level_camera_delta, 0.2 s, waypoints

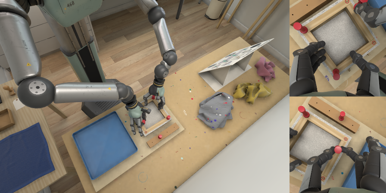R 36 837 266, 40 87 -30, -38 -14 -91, 7, tips 0 -13 144, 23 79 144, 0 12 146, -23 79 144. L 98 859 381, -11 89 -45, -99 -6 13, 65, tips 0 42 145, 23 -41 146, 0 -41 146, -23 -41 146. Camera 1751, 5 89 45, 100 -5 0

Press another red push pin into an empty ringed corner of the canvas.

R479505542501491500493t500526485i500498501m500461474r500498501 L500500500500500500501t500501500i500500500m500500500r500500500
